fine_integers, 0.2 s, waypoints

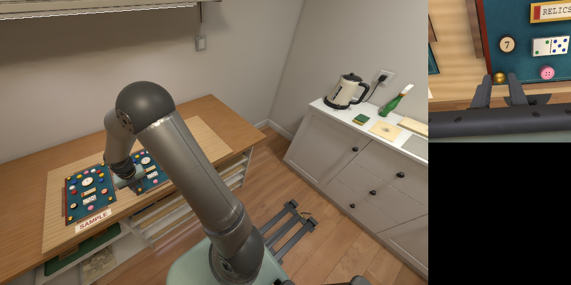R 480 196 45, 0 0 -100, 0 -100 0, 25. Base. Camera 0 105 699, 58 -39 -72, -56 -83 0
48046,19632,4464,-31407,-6,43,2458,0,0,0

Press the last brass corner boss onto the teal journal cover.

48128,19216,7664,-31412,-21,36,6458,3,-2,0
